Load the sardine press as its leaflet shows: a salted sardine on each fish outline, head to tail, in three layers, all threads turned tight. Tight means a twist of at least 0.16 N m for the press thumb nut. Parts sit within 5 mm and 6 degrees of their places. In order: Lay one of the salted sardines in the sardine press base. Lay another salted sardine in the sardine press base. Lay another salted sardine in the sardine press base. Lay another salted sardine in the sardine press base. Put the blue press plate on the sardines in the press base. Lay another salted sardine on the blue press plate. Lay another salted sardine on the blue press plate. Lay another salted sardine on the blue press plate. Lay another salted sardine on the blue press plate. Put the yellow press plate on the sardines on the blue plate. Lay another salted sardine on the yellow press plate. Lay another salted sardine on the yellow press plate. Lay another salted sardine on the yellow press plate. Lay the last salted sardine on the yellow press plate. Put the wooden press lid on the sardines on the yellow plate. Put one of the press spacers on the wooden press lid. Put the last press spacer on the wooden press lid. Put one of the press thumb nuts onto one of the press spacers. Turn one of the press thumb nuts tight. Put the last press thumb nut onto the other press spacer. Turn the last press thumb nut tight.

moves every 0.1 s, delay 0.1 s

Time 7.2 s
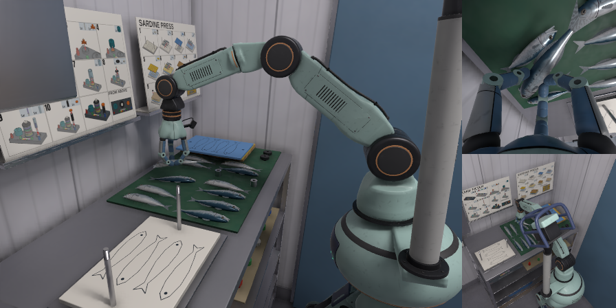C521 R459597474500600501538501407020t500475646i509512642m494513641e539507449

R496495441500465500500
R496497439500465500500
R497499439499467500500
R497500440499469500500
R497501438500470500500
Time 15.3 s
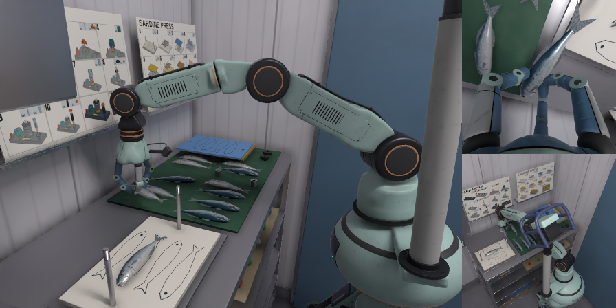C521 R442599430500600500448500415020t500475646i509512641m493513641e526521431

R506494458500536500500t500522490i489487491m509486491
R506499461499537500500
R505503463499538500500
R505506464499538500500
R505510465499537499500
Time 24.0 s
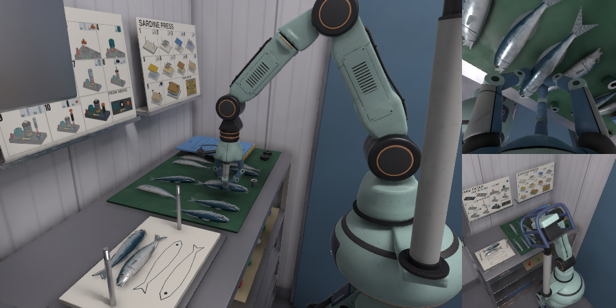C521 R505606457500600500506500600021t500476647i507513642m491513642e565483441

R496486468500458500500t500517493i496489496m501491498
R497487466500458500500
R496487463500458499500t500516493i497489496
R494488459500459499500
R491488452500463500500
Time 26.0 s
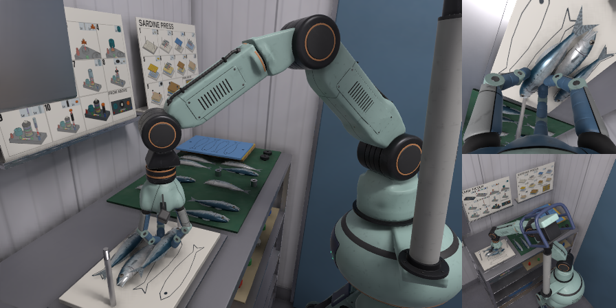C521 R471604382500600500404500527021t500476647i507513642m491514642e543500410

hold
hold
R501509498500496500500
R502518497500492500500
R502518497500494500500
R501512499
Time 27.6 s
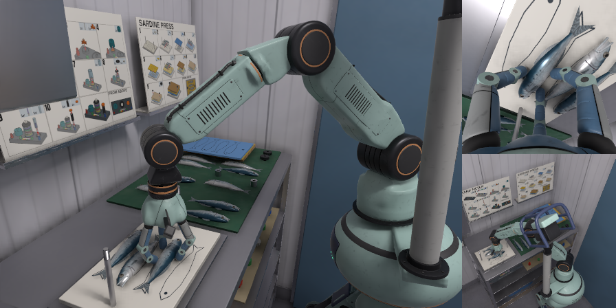C521 R472612382500600500402500520043t500469646i523517646m477517646e541503409

R501473500500502500500m498499500
R503474502500514501500
R507482504500528501500m502499500
R513490506500536500500
R520493510500535499500
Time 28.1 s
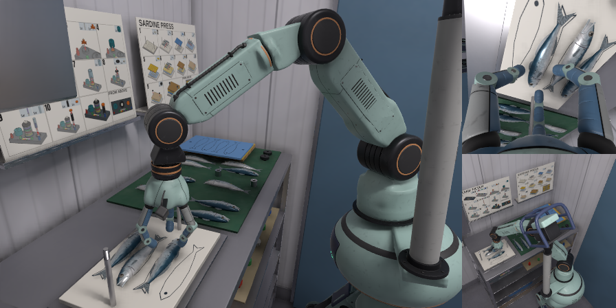C521 R474601383499600500412499547053t500466646i530517647m470517647e546497410

R526492524500522499500
R529491536500503499500
R525493538500483500500
R518496534501469500500
R512499531501464499500
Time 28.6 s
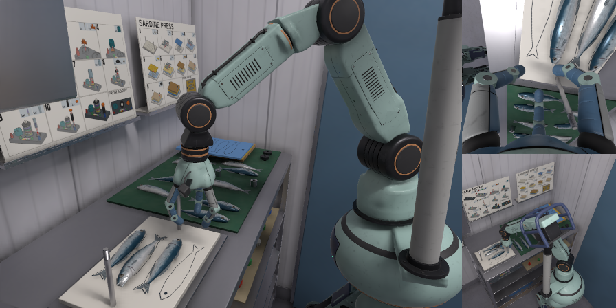C521 R487598398499600500416499555052t500466646i530517647m471517647e556487418

R510500531501462499500
R510501534501463499500
R510501536501464499500
R509502540501465499500
R508502543501468500500
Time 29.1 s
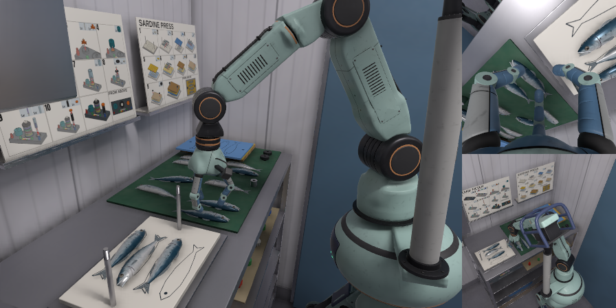C521 R493598417500600500401500488052t500466646i530517647m471517647e562483426

R508503547500469499500
R508504549500471499500
R507505553501471500500
R507504555501472500500
R507505555501473500500
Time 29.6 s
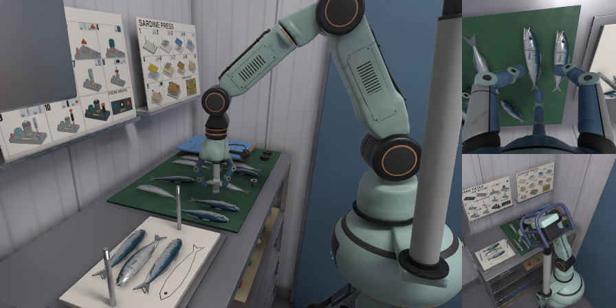C521 R496600444500600500423500437052t500466646i530517647m471517647e564482434

R506506553501475500500
R506507550501477500500
R506507546501479500500
R504506536501484500500
R503505526501488500500
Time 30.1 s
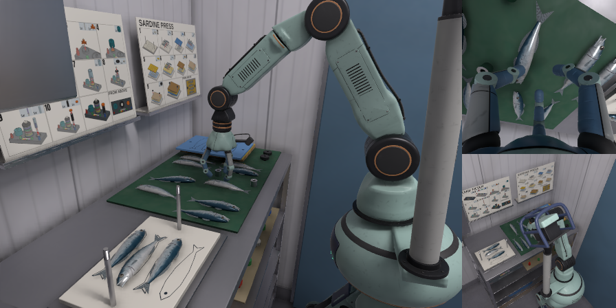C521 R500603471500600499456499410052t500466646i530517647m471517647e563485444

R501502513501493500500
hold
hold
hold
R500512500
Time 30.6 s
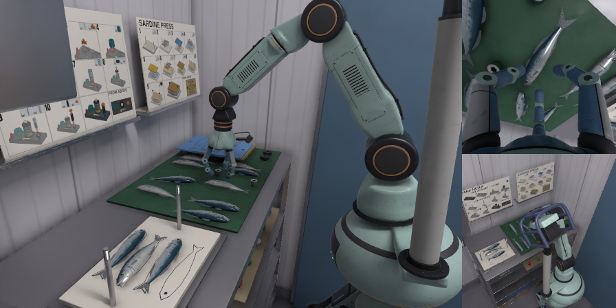C521 R500604476500600500464500407052t500466646i530517647m471517647e562486447

R501524500
R500524500
R500518500
R500513500
R500509500
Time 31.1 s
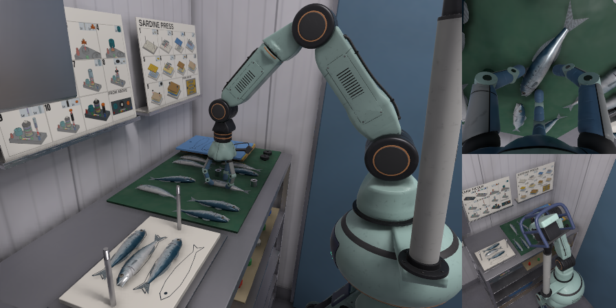C521 R500614476500600500464500407052t500466646i530517647m471517647e557490449

R500505500
hold
hold
Rt500512500i490495500m511494500
hold
Rt500512500i489494500m511494500
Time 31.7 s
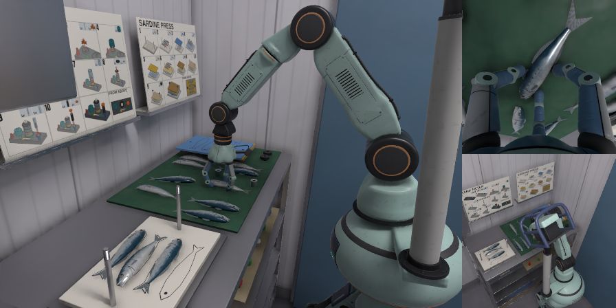C521 R500616476500600500464500407052t500466646i530517646m471517647e556491450

Rt500503498i496498498m507495497
Rt500511494i489493493m518488490
Rt500519490i480487487m528482483
Rt500522489i480487487m527482483
Rt500522490i481486488m519484488
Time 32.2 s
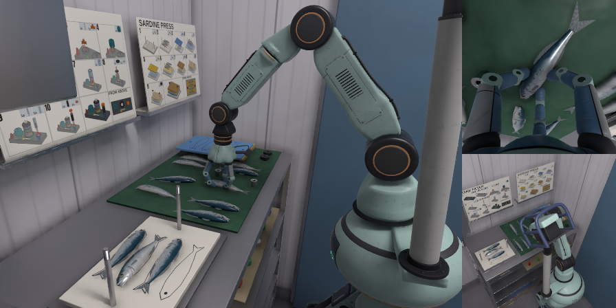C521 R500616476500600500464500407029t500474646i516512643m484514643e556491450

R500501500t500522490i487487491m512486492
hold
hold
hold
R500487499
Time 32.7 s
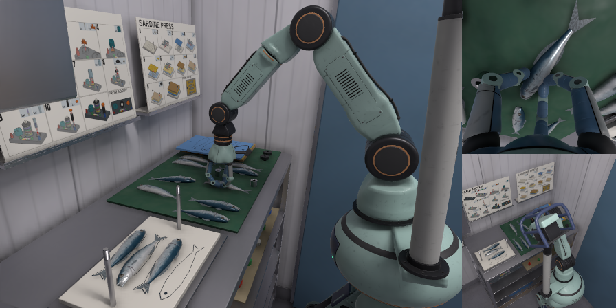C521 R500616476500600500464500407020t500475645i509512641m494513640e556491450

R500473494500498500500
R500468475500490500500t500516494i495491496m502489497
R500471455500481500500t500515494i496491496m501490497
R499474443500476500500t500516494i495490496m502489496
R499477438500475499500t500519492i493489494m505488494
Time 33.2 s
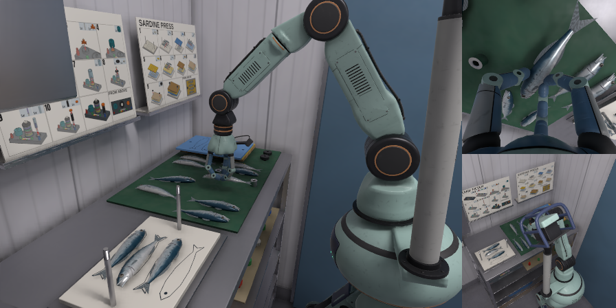C521 R500604466500600500478500402020t500475646i509512641m494513641e563484443

R498482438499475499500t500521491i490488492m508486492
R498486437499474500500t500522490i489487491
R497489435499474500500m509485491
R496493435499475500500
R493496435499476500500
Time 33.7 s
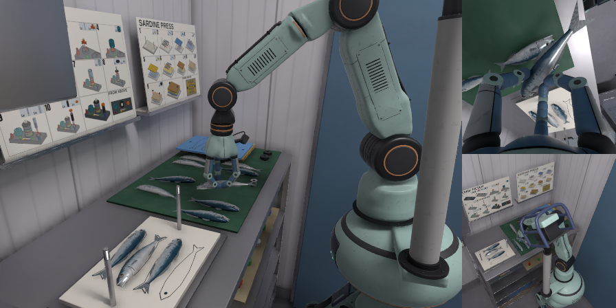C521 R500594431500600501526501403019t500475646i508512641m494513641e570479431

R490498435499477500500
R487502436499478500500
R484505437499477500500
R480510438499473500500
R477514440499470500500
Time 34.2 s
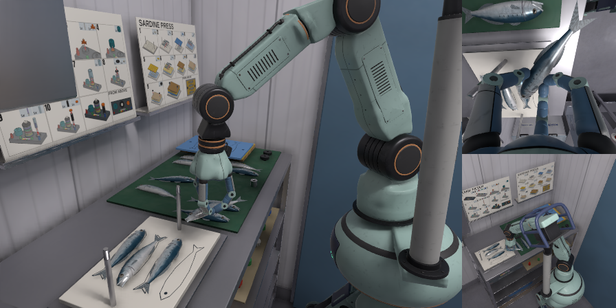C521 R494594396500600501565501424019t500475646i508512641m494513641e563483419

R477518447499471500500
R479519455499473500500
R483517466499478500500
R488514475499484500500
R493509487499491501500
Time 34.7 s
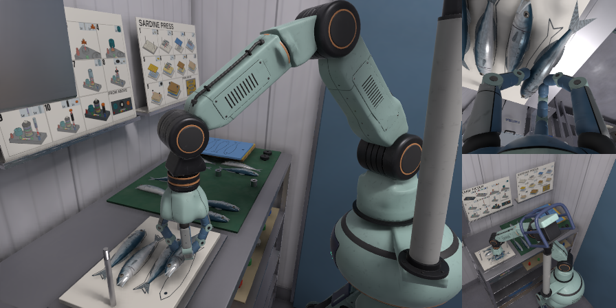C521 R484602370500600501594500465019t500475646i508512641m494513641e550495405

R497503496499497501500t500519492i492489494m506487494
R500500500t500515494i497491497m501490497
hold
R500501500
R499508502500498500500
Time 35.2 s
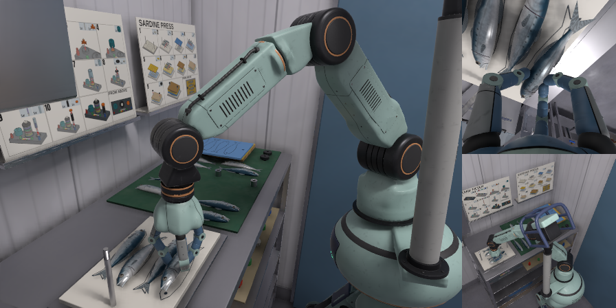C521 R482605366500600500596500473020t500475646i508512642m494513641e548498403

R498515503500495500500
R498516502
R499512501
R500507501
hold
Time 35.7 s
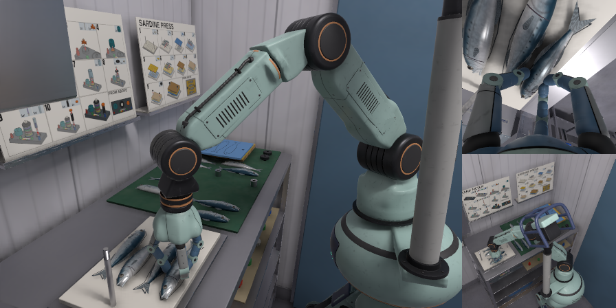C521 R481611367500600500597500477020t500475646i508512642m494513641e545500402

R501500500
hold
hold
hold
R500501500t500513495i498495498m501496498
R500503500t500504498i506500501m493501502
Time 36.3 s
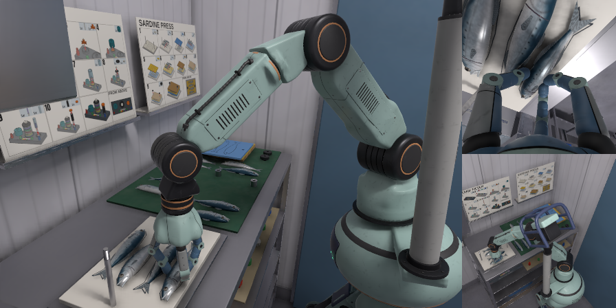C521 R482611367500600500597500477020t500475646i508512642m494513641e545500402

Rt500495500i516505504m483506505
Rt500491501i519507505m480507506
Rt500490501i519506504m479507505
R499499500t500494501i510501502m485500502
R499495500t500498500m493499500
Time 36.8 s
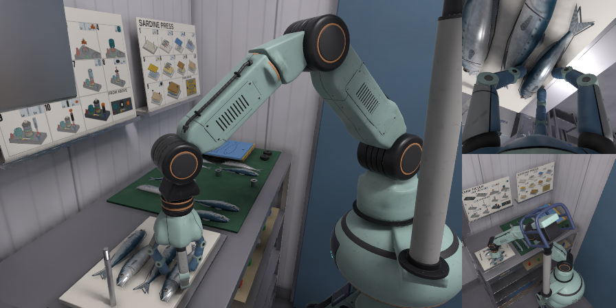C521 R482612367500600500597500477050t500467647i527519646m475520647e545501402

R500490500m498497500
R501485500
R500482500
R500480500m501499500
R500479500
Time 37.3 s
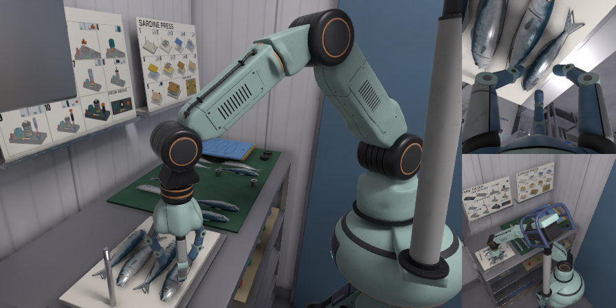C521 R482605367500600500597500477053t500466646i530517647m470517647e547498403

R500486500
hold
hold
hold
R497498513502506499500t500488500i510506500m490506500
R494495527505512499500t500476500i520512500m479512500
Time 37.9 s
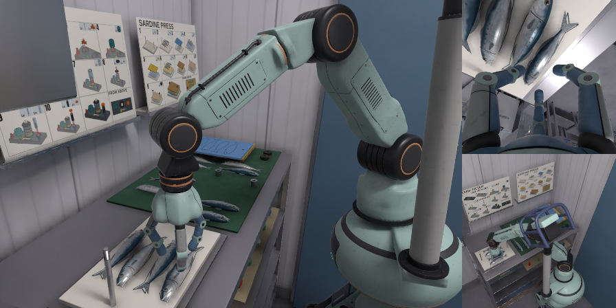C521 R481600367500600500597500477052t500466646i530517647m471517647e549496404

R490493541507518499500t500468500i529517500m470517500
R488493551509524499500t500464500i533520500m466519500
R487492556511528500500t500474500i524514499m476514499
R488492558512530501500t500485499
R490493558512533502500
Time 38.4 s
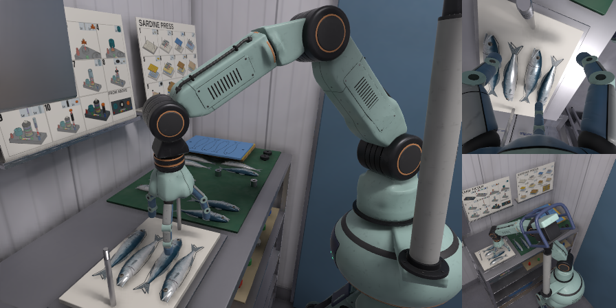C521 R476596390504599513582505443139t500423647i567539648m433539648e547496411

R492494559513534503500t500498500
R494496559514531503500t500499500
R495497559515528504500
R497499561517525504500t500501500
R499500563517521503500
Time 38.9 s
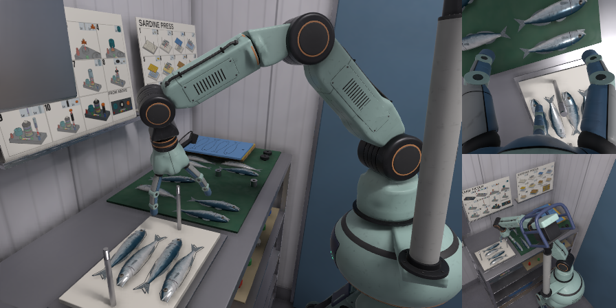C521 R472593423511594532536526410142t500417647i570541647m430541647e543499419

R500501562517517503500
R501502563518515503500
R502503563519512502500
R502503562518510501500
R503504564518509501500
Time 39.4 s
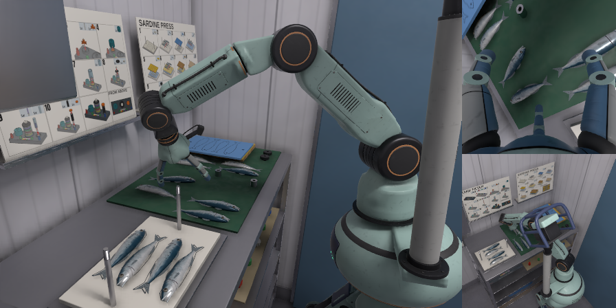C521 R472593454519583552507552415142t500418647i570541647m430541647e538504427

R503504563518508501500
R503504562519506501500
R504504563519505501500
R504504563518504501500
R504505562518503501500
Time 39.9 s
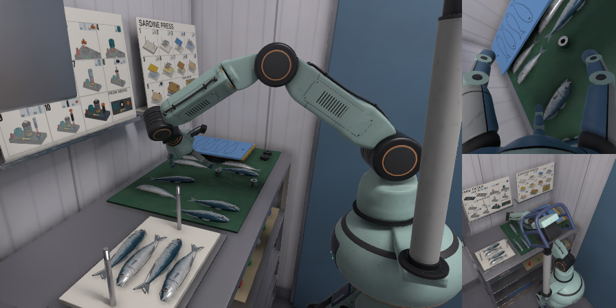C521 R474595493528560575492579439142t500418647i570541647m430541647e532514438

R504505557517502500500
R504504550515501500500
R503503541512500501500
R502503530509499501500
R501502516505499500500
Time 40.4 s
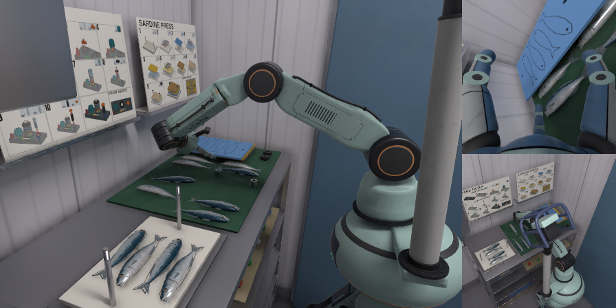C521 R476596522531538587488592463142t500418647i570541647m430541647e528525449

hold
hold
hold
R505509499509500497500
R509517499516500494500
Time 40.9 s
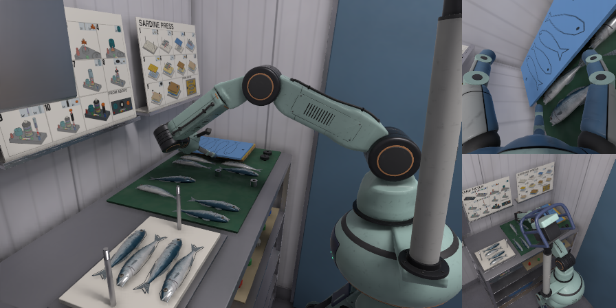C521 R476596526531533589489594469142t500418647i570541647m430541647e527527451

R507518502514500494500
R504511505509500497500
R504506508506500499500
R504503509503500499500
R504501510501500499500
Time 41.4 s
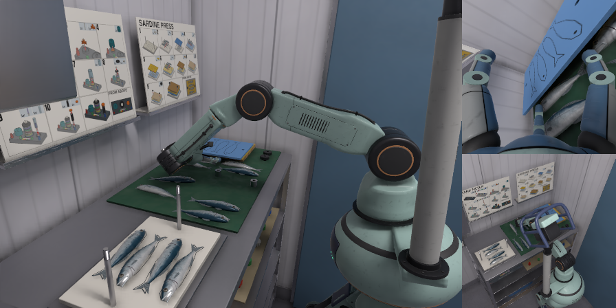C521 R480602529533513594495599488142t500418647i570541647m430541647e523537451

R504500511
R502497507501500500500
R501494502502500499500
R500490500503500499500
R500487500
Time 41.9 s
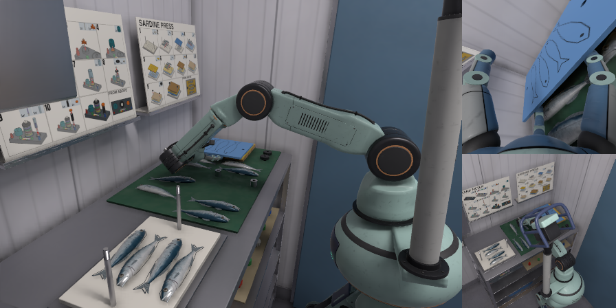C521 R481601532533510594497599490142t500418647i571542647m429542646e524538454

R500484500
R501484501m499498500
R501490501i501498500
hold
hold
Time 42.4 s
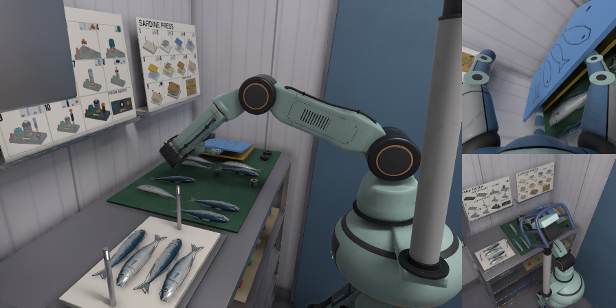C521 R481594533533509594497600491142t500418647i571542647m429542646e525534453

R501499499502500503500
R502500499503499506500m500498501
R504500503503492506500m500497501
R507501508503485504500i500501500
R508501510502482503500
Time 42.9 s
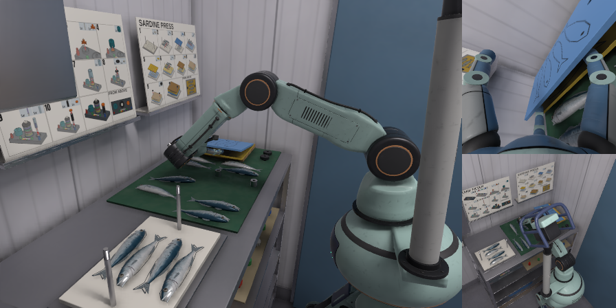C521 R482594534525507597491599495142t500418647i572540647m429542647e526531453

R507502510501482501500i499501500m500496501
R502502506498487494500
R498502504495495488500m501495501
R497501506496506490500i500499500m501498501
R499501510499516494500m501501500
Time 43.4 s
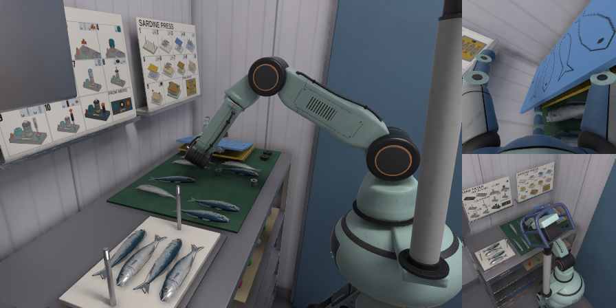C521 R483595538505510599502600490142t500418647i571542646m429538647e532521456

R500501512500519497500m500503500
R501500511500518500500i500498501m500502499
R502498506501512503500
R502497502502505504500i500497501
R502497500502501503500i499497501
